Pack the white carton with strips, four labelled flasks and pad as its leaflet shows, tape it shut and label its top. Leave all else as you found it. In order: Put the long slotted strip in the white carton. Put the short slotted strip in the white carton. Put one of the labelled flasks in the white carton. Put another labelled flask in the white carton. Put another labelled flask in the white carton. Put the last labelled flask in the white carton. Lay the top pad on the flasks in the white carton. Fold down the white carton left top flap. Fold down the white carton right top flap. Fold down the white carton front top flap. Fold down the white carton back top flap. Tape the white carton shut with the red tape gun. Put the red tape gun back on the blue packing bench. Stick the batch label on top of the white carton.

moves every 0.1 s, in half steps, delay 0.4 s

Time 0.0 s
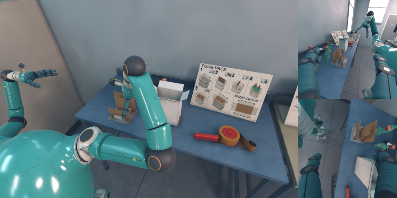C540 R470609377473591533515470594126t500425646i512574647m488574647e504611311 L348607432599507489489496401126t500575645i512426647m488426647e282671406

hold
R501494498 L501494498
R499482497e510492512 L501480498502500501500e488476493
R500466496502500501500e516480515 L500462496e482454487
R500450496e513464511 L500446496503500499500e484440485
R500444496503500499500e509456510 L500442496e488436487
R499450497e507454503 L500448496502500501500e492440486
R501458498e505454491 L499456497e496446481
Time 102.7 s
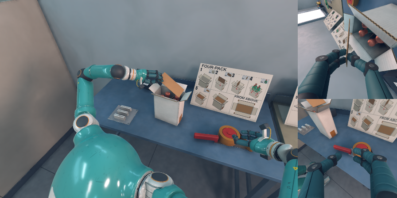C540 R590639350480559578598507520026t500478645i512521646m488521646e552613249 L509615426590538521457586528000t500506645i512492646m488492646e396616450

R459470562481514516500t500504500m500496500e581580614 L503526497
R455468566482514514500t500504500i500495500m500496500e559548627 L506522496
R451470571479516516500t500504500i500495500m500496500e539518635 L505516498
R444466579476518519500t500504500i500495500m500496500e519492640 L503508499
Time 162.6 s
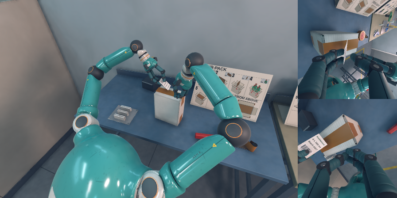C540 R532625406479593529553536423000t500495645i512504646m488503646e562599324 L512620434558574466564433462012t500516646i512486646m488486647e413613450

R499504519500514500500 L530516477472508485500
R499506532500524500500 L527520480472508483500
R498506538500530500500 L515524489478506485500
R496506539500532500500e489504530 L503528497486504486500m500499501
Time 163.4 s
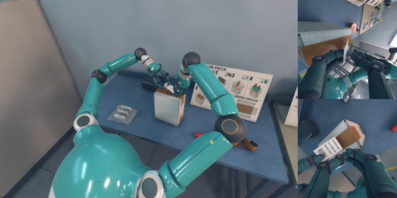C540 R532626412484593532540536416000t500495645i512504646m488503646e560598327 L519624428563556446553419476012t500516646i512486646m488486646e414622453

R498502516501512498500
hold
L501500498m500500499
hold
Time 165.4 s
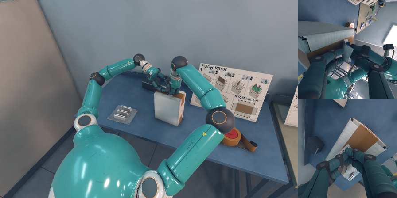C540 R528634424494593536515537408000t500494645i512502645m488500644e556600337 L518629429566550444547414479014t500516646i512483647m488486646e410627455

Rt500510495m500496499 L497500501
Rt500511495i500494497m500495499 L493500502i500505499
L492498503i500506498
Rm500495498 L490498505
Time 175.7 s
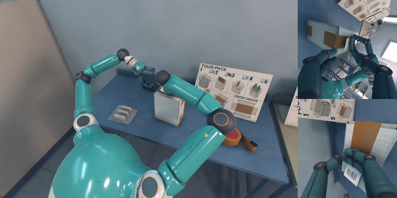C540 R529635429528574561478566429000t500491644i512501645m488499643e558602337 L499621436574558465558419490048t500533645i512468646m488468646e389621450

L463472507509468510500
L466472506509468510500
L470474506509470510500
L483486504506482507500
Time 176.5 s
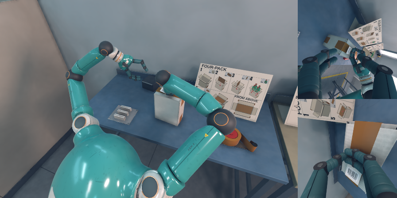C540 R529635429528574561478566429000t500491644i512501645m488499642e558602337 L483610440571570509569428510049t500534645i512467646m488467646e382613444

hold
hold
L502500501
hold
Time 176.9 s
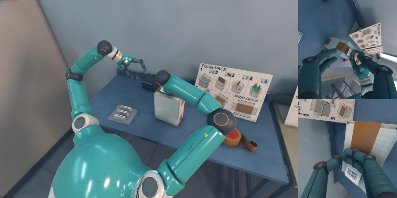C540 R529635429528574561478566429000t500491644i512501645m488499642e558602337 L482609440570570512569429511049t500534645i512467646m488467646e382612444

R501504503
R499486502499500502500
R488476508502500505500
R468478518504500506500t500501499i500499499m500502501
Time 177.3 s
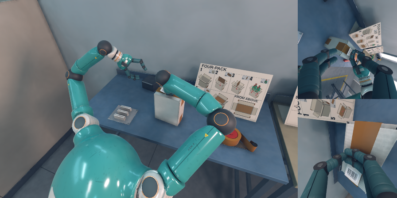C540 R529635429528574561478566429000t500491644i512501645m488499642e558602337 L482609440570570512569429511049t500534645i512467646m488467646e382612444

R457492522504500506500t500507497i500496498m500495498
R462508520504500506500t500494501i500502501m500503501
R475520514t500496502m500501502e491500512
R489526506501500503500
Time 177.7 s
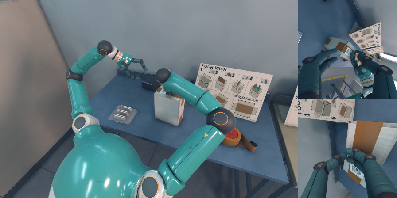C540 R528632430526575561477566429000t500491644i512502645m488506645e557601337 L482609440570570512569429511049t500534645i512467646m488467646e382612444

R497524501t500498501m500499501
R502528501t500501501
R501530503
Rt500502500m500505502
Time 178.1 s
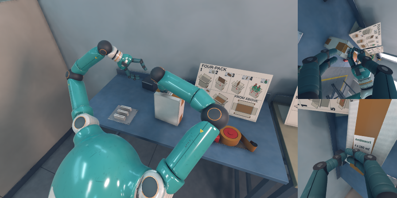C540 R520633435524574563474567430000t500489644i512503646m488507646e553601342 L482609440570570512569429511049t500534645i512467646m488467646e382612444

R504526506t500504500m500506503
hold
Rt500505500
Rt500502499i500506503m500505503
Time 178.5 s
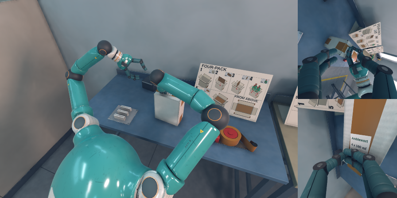C540 R520635434523574564474568431000t500488646i512498644m488499644e554601342 L482609439570570512569429511049t500534645i512467646m488467646e382612444

R502520507484494502500t500504498i500504502m500504502
R500514506467486507500m500503502
R498508506458482510500t500505498
R496502500456480509500
R496504499467484507500
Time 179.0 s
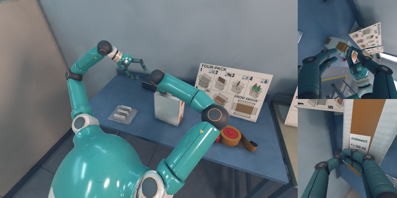C540 R519635434522575563474566430000t500489647i512497644m488498644e554601342 L482609439570570512569429511049t500534645i512467646m488467646e382612444

R502508494481490504500
R518510487490494503500
R533510481t500506497i500503501m500503501
R540510474t500511495i500499500m500500499
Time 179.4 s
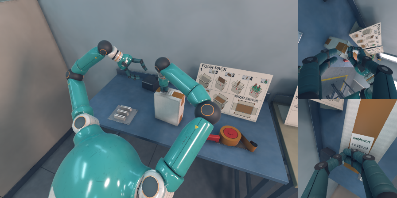C540 R519635434509591540480541411000t500489646i512498644m488498644e549602348 L482609440570570512569429511049t500534645i512467646m488467646e382612444

R537510471t500514493i500497498m500497498
R512510479
R485510490i500497499
R464510504498500499500i500496499m500496499
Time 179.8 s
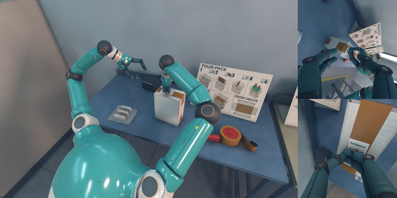C540 R522635431506593536483537409000t500490646i512498644m488498644e550603348 L482609440570570512569429511049t500534645i512467646m488467646e382612444

R453510512
R455512504t500513494
R465512491
R489512479
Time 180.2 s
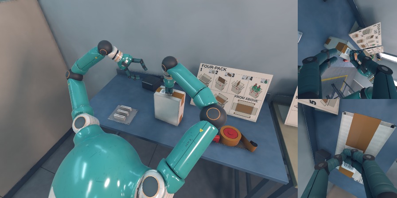C540 R524635428507593536482537409000t500491645i512497643m488498643e553604345 L483609440570570512569429511049t500534645i512467646m488467646e382612444

R514512475
R535514475
R547514473
R538514478
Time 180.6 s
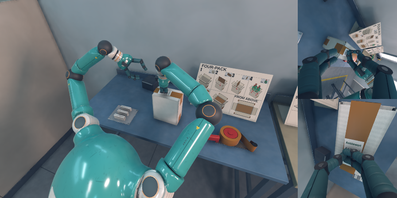C540 R517635429507593537482538409000t500490645i512496643m488497644e550602347 L482609440570570512569429511049t500534645i512467646m488467646e382612444

hold
hold
hold
hold
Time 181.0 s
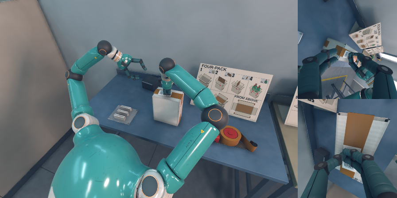C540 R523635424506593537483538409000t500489646i512496643m488496643e555603343 L482609440570570512569429511049t500534645i512467646m488467646e382612444

R516480487497498501500t500513494i500499499m500499499e501488487
R528452477500496500500t500501497i500511502m500512502
R543440465510486502500t500484500i500524503m500528503
R553452456518476503500t500480501i500529503m500532503
R561460453523474502500t500477502i500523502
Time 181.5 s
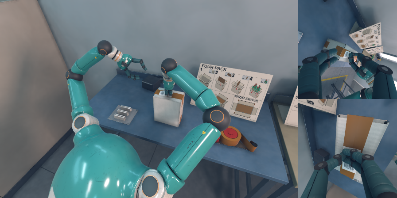C540 R524635424506593537483538409000t500489646i512496643m488496643e556604342 L482609440570570512569429511049t500534645i512467646m488467646e382612444

R561464453523472502500i500518500m500516500
R559464452521472502500
R559464452521472502500
R559464452523472502500m500501500
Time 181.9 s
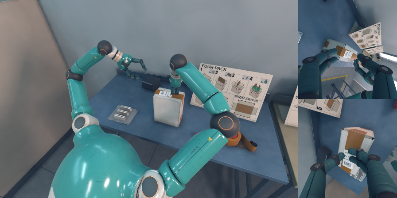C540 R532625417502590544491543410019t500480645i512515646m488517647e561603331 L482609440570570512569429511049t500534645i512467646m488467646e382612444

R559464452523472502500e523526428
R556466455520474503500e516522435
R548470463518478503500
R529484479510486502500
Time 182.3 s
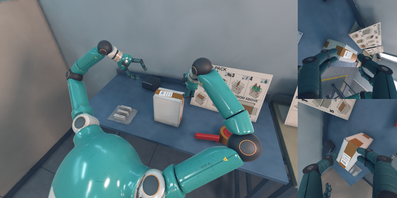C540 R544617406491582557509558419049t500467646i512532646m488533647e571609314 L482609440570570512569429511049t500534645i512467646m488467646e382612444

hold
hold
hold
hold
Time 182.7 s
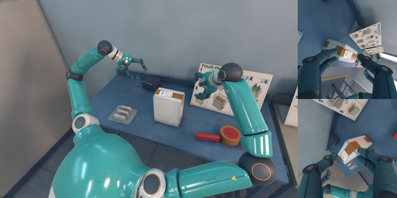C540 R555610397478571566522570432049t500466646i512533646m488533647e574614301 L482609440570570512569429511049t500534645i512467646m488467646e382612444

hold
R500500500
hold
hold
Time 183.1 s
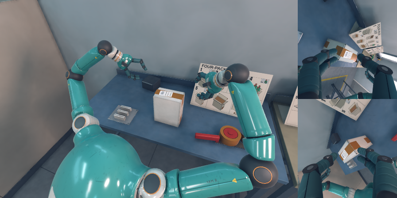C540 R556609396476571567523571433049t500466646i512533646m488533647e574615300 L482609440570570512569429511049t500534645i512467646m488467646e382612444

hold
hold
hold
hold
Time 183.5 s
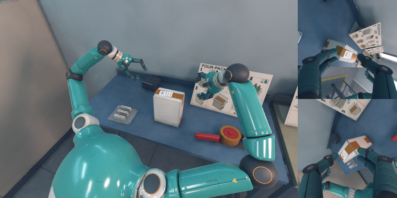C540 R556609396476571567523571433049t500466646i512533646m488533647e574614300 L482609440570570512569429511049t500534645i512467646m488467646e382612444

hold
hold
hold
hold
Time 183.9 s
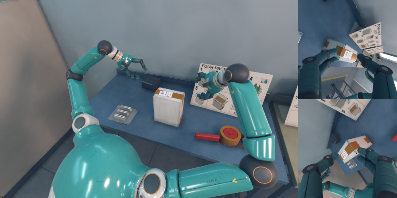C540 R556609396476571567523571433049t500466646i512533646m488533647e574614300 L482609440570570512569429511049t500534645i512467646m488467646e382612444

done
